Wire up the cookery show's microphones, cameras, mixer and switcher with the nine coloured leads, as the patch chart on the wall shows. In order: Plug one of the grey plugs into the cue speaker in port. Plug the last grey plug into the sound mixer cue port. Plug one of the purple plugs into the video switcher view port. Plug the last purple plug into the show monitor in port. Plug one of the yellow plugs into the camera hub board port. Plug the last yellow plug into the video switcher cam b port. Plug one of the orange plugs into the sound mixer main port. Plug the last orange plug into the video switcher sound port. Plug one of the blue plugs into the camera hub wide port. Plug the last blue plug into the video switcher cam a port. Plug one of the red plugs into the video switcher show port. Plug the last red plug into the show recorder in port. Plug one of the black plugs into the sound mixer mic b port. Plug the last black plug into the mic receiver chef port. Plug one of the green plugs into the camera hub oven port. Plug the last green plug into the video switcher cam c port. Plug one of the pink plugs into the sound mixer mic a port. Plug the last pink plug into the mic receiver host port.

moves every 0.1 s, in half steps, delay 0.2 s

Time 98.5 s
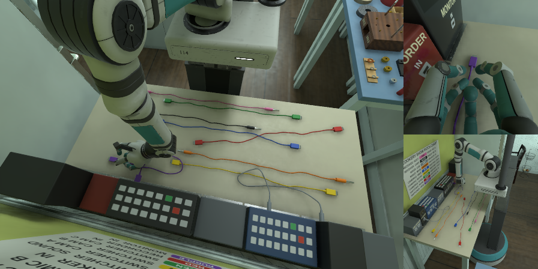C566 R407675302418557501547566559025t500472646i527491647m507510647r512483593l488497646e462537309

R462522502
R476524502
R489524501
R497516504
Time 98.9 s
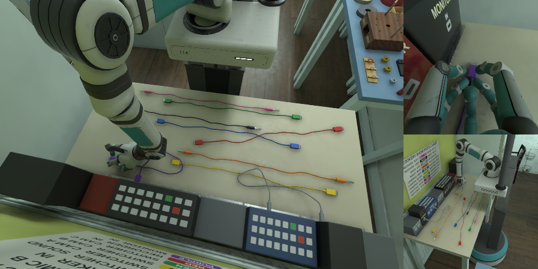C566 R399679302418557501547566559025t500472646i527491647m507510647r512483593l488497646e456542311

R499510503m500502500l499501501
R499506503499500498500m498506501l496503503
Rm497509502l495505503
Rm495512502r500501501l492507503
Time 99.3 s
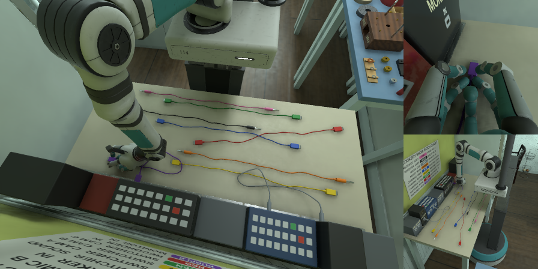C566 R399681302418557501547566558025t500472646i527491647m509507646r512483592l492494645e455544310

Rm495513503l488508504
Rm496513504l486507505
R498508505
hold
R496510505
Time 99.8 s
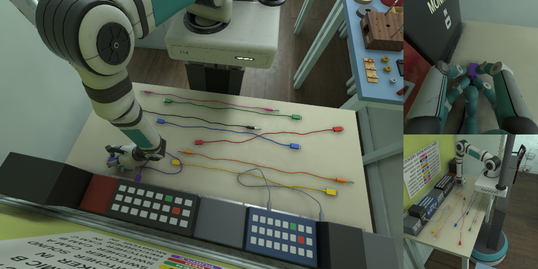C566 R399681302418557501547567558024t500472646i527491647m508509646r513484593l491496646e455544310

R493510504
hold
R493510504
hold
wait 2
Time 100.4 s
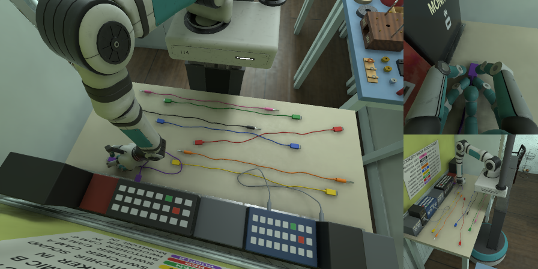C566 R398681302418557501547567558024t500472646i527491647m507509646r513484593l491497646e455544311

hold
R493510504
hold
R491512505
R489512504
hold
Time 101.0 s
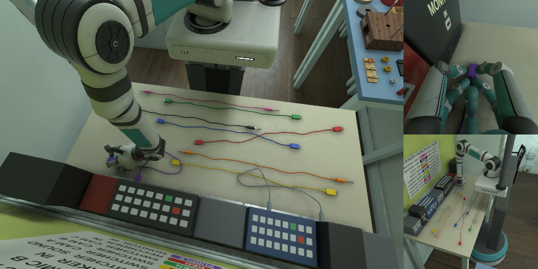C566 R398680302418557501547567558024t500472646i527491647m507509646r513484593l491497646e454544311

R491512505m501501501r500499500l496498501
Rm501502502l494497502
Rm502503503l491496503
Rm500507504l488499504
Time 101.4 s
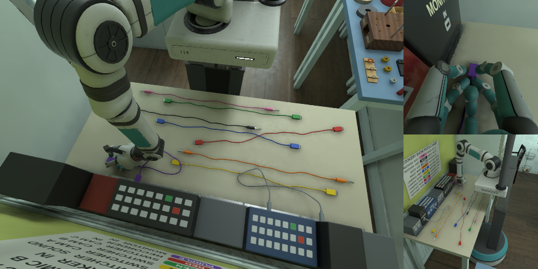C566 R397681302418557501547566558023t500472646i527491647m508506645r512483594l492495645e454544311

Rm500512505r499501500l485502506
Rm496509503l494507503
Rm488492491l512509491
hold
Rm490493492r500500501l509507493
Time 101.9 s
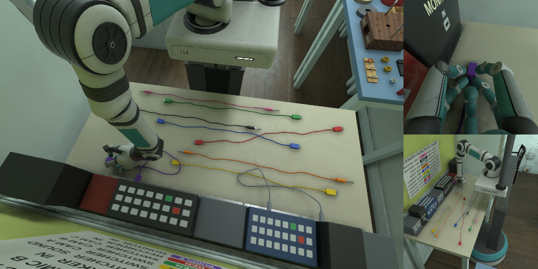C566 R396681302418557501547566558022t500472646i527491647m506505645r512483593l491495645e453544311

Rm492495495r500500503l506506495
Rm492496495r500501505
Rm492497496r500502506l505506496
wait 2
R499504503
hold
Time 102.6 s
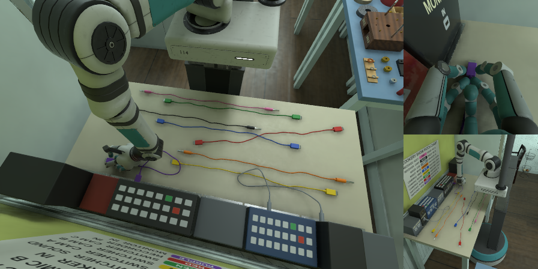C566 R396681302419558501548566558022t500472646i527491647m505504644r513483595l492495644e453544311

hold
R499498503
R499490503
R498472505r499500497
R498456505501496502500m492494494l509506494
R494450506498488501500m492493493l510506493
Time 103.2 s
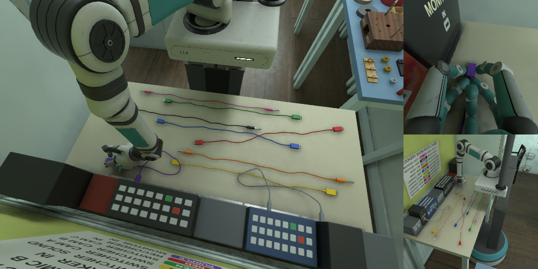C566 R396679302418558501548566558021t500472646i527491647m504506644r512484597l491497644e453541312

R487454509500480500500m491493492l511506492
R482464512500474500500l511507492
R478472514500468500500m490492492
R477478517500464500500
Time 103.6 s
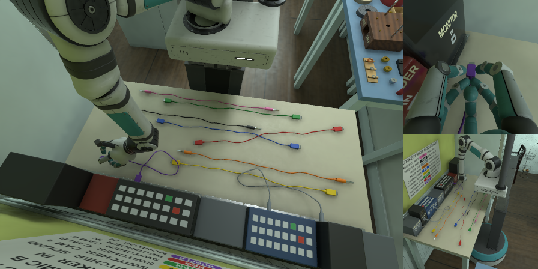C566 R394670303419558490539566564021t500472646i527491647m504506644r512483593l491497644e450532318

R477480517498462501500
R476480515498462501500
R476478515498462501500
R477480517500462500500
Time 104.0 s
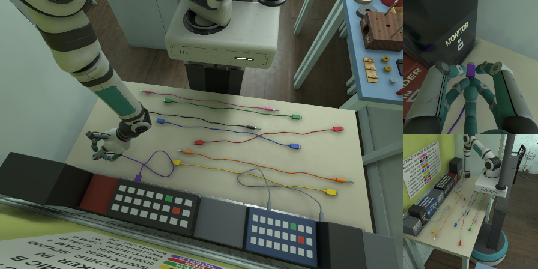C566 R389665306424557469520566572021t500472646i527491647m503506644r512483593l491497644e440527329

R475482516499462498500
R475488516499462498500
R476492515498462501500
R476498515498462501500
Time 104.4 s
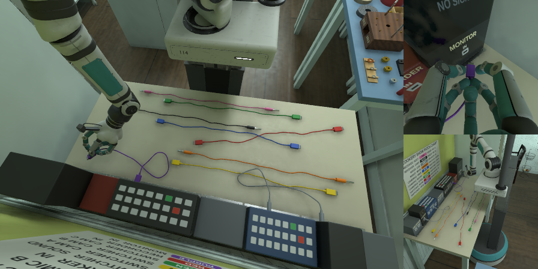C566 R384662308436558449500566575021t500472646i527491647m503506644r512483593l491497644e430524344

R475502516500464500500
R474504514500464500500
R475504513499462498500
R476504515499462498500
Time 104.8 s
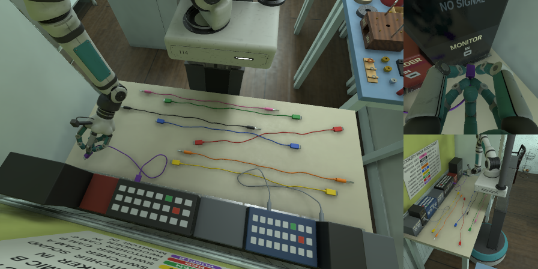C566 R379662310452557434479566572021t500472646i527491647m503506644r512483593l491497644e423525357

R476504515500462500500
R476504511500464500500
R479506507500468500500
R482508501500474500500
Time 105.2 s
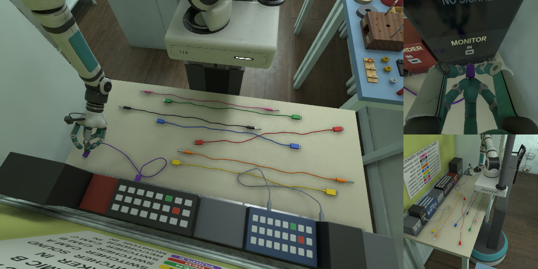C566 R374663313472558423461566564021t500472646i527491647m503506644r512483593l491497644e418529367

R487510493500482500500
R493514483500490500500
R496516477
R497514479
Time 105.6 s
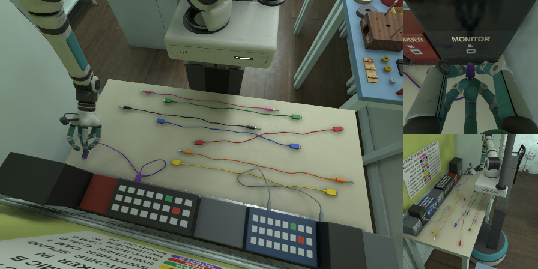C566 R371666311483558420452566558021t500472646i527491647m503506644r512483593l491497644e416534369

R499510485
R501504490
R500500496
hold
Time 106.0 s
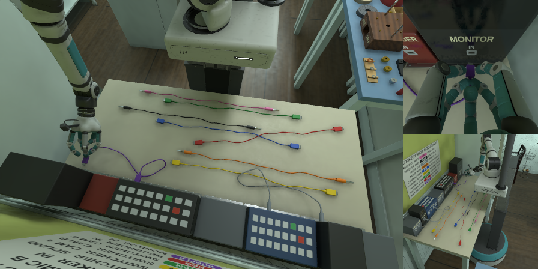C566 R370669307484558420452566558021t500472646i527491647m503506644r512483593l491497644e415537366

hold
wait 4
R502498499496500502500
R501500497494498506500
R499502494488498511500
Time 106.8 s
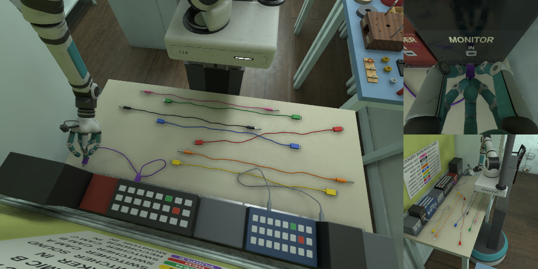C566 R370669307483557419452566557021t500472646i527491647m503506644r512483593l491497644e415538366

R499502489483498514500
R498502488483496514500
R497502486484496513500
R498500488487498509500
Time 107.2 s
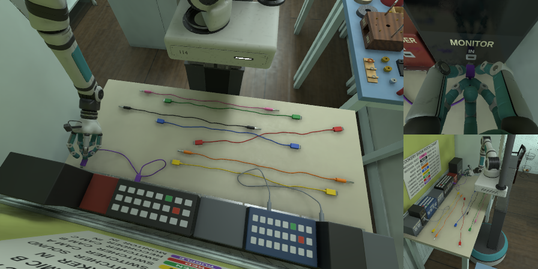C566 R369670305481547414444567549021t500472646i527491647m503506644r512483593l491497644e414544366

R498498488492500507500
R500496488
R501496490
R500496491
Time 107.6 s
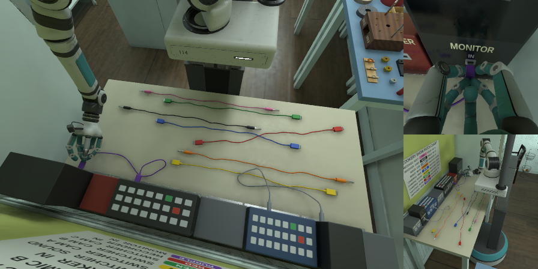C566 R368670302479541411441567545021t500472646i527491647m502506644r512483593l491498644e413548366

R499498489
hold
hold
Rm492490492l512505492
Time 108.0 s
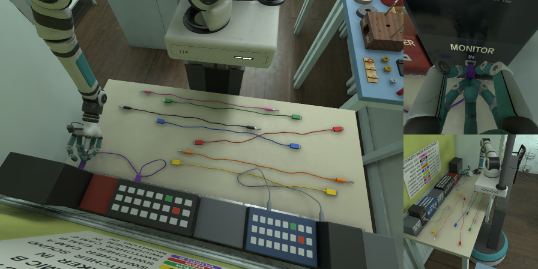C566 R368669302479541411441567545021t500472646i527491647m502507644r512483593l490498644e413547365

R498498492
R500498496
R502498499
R504498507
R506498515
R507498521l511507492
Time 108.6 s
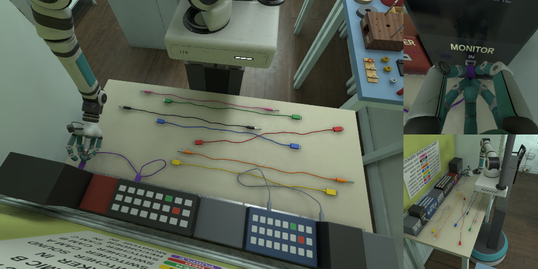C566 R368669303479540411441567544021t500472646i527491647m502506644r512483593l491497644e413547366

R505498522m490492492
R504498516l511508492
R503500510
R503498505
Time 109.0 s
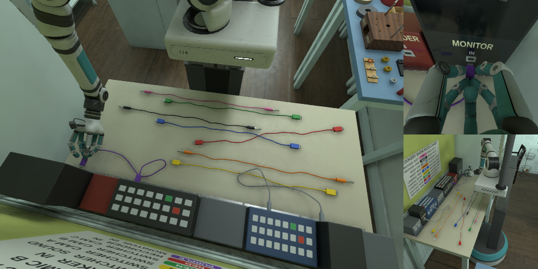C566 R369669307479540411441567544021t500472646i527491647m502506644r512483593l491498643e412547368

Rl511508491
R503498501
hold
hold
